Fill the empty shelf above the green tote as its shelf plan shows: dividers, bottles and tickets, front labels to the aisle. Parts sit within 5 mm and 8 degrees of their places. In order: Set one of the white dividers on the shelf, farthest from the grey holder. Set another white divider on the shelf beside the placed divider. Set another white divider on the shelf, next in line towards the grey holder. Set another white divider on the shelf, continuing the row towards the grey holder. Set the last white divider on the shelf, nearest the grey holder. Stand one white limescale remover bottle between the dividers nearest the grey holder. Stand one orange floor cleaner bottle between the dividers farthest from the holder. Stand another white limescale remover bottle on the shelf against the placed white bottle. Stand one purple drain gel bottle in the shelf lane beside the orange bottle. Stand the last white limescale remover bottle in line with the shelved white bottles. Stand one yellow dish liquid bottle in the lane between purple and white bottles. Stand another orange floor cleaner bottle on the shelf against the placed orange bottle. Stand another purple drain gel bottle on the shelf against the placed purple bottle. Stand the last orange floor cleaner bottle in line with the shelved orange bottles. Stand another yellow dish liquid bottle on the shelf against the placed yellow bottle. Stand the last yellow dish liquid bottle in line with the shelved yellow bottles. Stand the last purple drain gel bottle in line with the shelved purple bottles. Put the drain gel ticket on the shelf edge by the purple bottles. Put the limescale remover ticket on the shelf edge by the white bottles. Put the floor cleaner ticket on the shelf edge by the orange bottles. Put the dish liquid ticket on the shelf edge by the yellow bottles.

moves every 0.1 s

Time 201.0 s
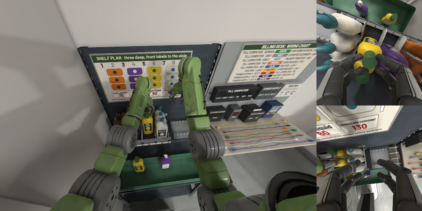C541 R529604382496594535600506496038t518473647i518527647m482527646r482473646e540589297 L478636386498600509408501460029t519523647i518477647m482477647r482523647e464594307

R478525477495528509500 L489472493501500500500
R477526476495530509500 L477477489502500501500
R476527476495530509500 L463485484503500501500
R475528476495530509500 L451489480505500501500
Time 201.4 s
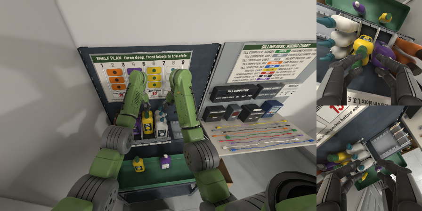C541 R520615373497595530588517455038t518473647i518527647m482527646r482473646e536598291 L469626383497599513408502460029t519523647i518477647m482477647r482523647e460593304

R475528476495531509500 L444492477505500501500
R476528477495531508500e492519488 L442493476505500501500
R476528478496531508500e493514486 L442493476505500501500
R476529479496531508500e493514488 L443494476506500502500e485505488
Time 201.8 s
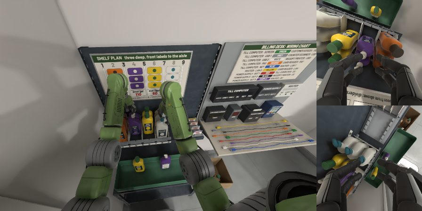C541 R510627364498597525556522420038t518473647i518527647m482527646r482473646e533607285 L446623374496598521408505461029t519523647i518477647m482477647r482523647e449599293

R476529480495531507500e496508495 L447494478506500502500e478508478
R476530481495531507500 L453495480505500501500
R475531482496531507500 L464496485504500501500
R474532483496532506500 L476498490
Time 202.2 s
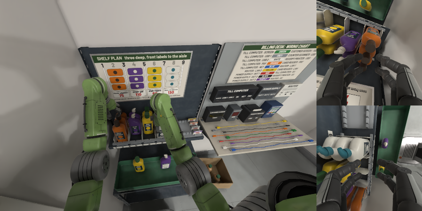C541 R500640356498598520513520403038t518473647i518527647m482527646r482473646e531614281 L427621367495595529408507462029t519523647i518477647m482477647r482523647e441603285

R474532486495532506500 L487498494501500501500
R474532487496531505500
R474534486496531505500
R474533486496532505500
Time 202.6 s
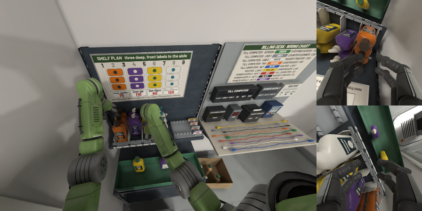C541 R488654350499599514467513406038t518473647i518527647m482527646r482473646e526623280 L423621366494595530408507462029t519523647i518477647m482477647r482523647e440604283

R474534486496532504500
R473534487496532504500e489513499
R472535487496532504500
R472535487496532503500
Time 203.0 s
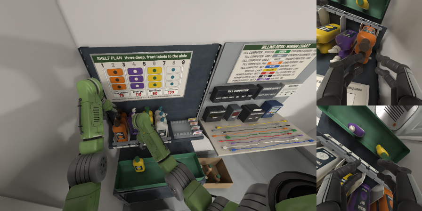C541 R476669345500600508428506431038t518473647i518527647m482527646r482473646e521629281 L423621366494595530408507462029t519523647i518477647m482477647r482523647e440604284

R472537487497532502500
R473540488497532502500
R474544488497530502500
R476548489497528502500
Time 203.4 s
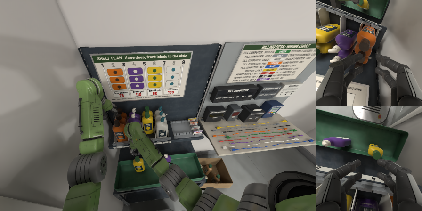C541 R465686340501600502405502470038t518473647i518527647m482527646r482473646e515633281 L423621366494595530408506462029t519523647i518477647m482477647r482523647e440603284

R482545492498521502500
R490537495499513502500
R497525497
R500514499501502501500
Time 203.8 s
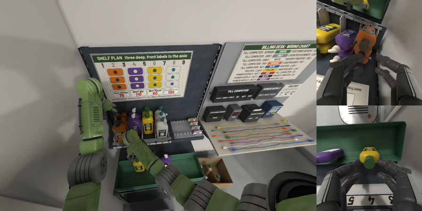C541 R459702337501600499400501491038t518473647i518527647m482527646r482473646e513635282 L423621366494595530408507462029t519523647i518477647m482477647r482523647e440603283

R501506500
hold
R502500499
hold
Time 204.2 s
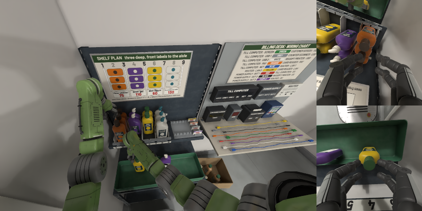C541 R459704337500600500400500492038t518473647i518527647m482527646r482473646e512635282 L423621366494595530408507462029t519523647i518477647m482477647r482523647e440603284

hold
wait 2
L502499499
R502499500 L503499500
hold
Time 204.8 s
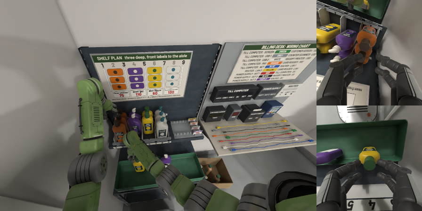C541 R459704338500600500400500492038t518473647i518527647m482527646r482473646e513635282 L424621366494595530408507462029t519523647i518477647m482477647r482523647e440603284

hold
hold
R501507499t500505500i500495500m500496500r500505500
R501515499
R501520499t500505500i500495500m500496500r500505500
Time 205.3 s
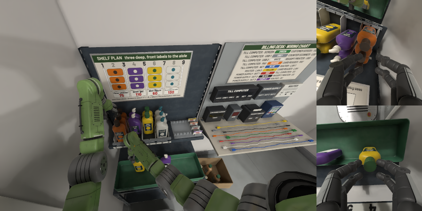C541 R459708338500600500400500492031t518477647i518523647m482524646r482477646e512635282 L424621366494595530408507462029t519523647i518477647m482477647r482523647e440603284

R500519500t500505500i500495500m500496500r500505500
R501516499t500505500i500495500m500496500r500505500
R501510499t500505500i500495500m500496500r500505500
R501505499t500505500i500495500m500496500r500505500 L502499498
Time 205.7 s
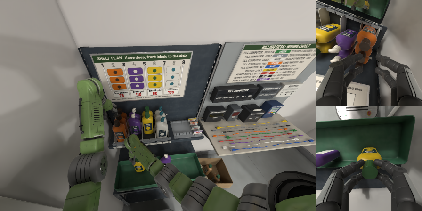C541 R459715338501600500400501492019t518483647i518518647m482520646r482482646e511635283 L424621366494595530408507462029t519523647i518477647m482477647r482523647e440603284

Rt500505500i500495500m500496500r500505500
Rt500502500i500500499m500496500r500505500
Rt500499500i500501500m500496500r500505500
Rt500501500i500498500m500500501r500501500
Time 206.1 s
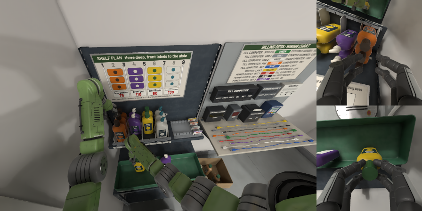C541 R459715338500600500400500492016t518485647i518517647m482517647r482486647e511635283 L424621366494595530408507462029t519523647i518477647m482477647r482523647e440604284

R501498499t500510496i500485495m500488496r500512495
R501490499t500518492i500475489m500478490r500522489
R501480499t500517492i500475488m500477489r500523488
R501465502t500517491i500474486m500476487r500526486
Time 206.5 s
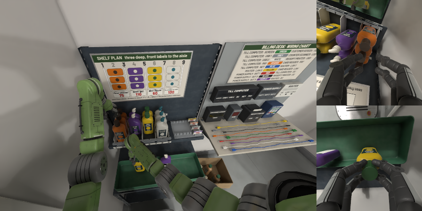C541 R459712338500600500400500492008t519489646i518513646m482514646r482489646e512635282 L424621366494595530408507462029t519523647i518477647m482477647r482523647e440603283

R504454502499500500500t500519490i500471484m500473485r500528484
R507444505498499501500t499521489i500469482m500471483r500530482
R510439508
R512437511497500500500t499519490r500530482
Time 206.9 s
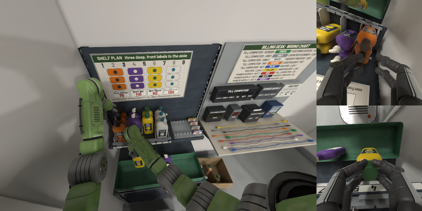C541 R462691340499600499400499491007t519490645i518513646m482513645r482489646e514634283 L424621366494595530408507462029t519523647i518477647m482477647r482523647e440603284

R512437512497500500500i500469482
R513437512497500500500 L501499499
R513437512497499500500
R513437513497499500500
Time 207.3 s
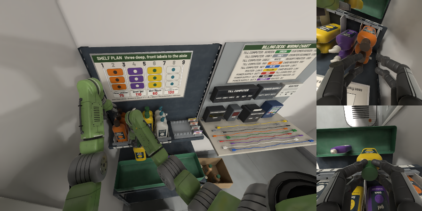C541 R467666345498600495400498490007t519490645i518513646m482513645r482489646e514624288 L424621366494595530408507462029t519523647i518477647m482477647r482523647e440603283

R513436513497500500500
R514436514497500500500
R515437516
R516439518499499500500
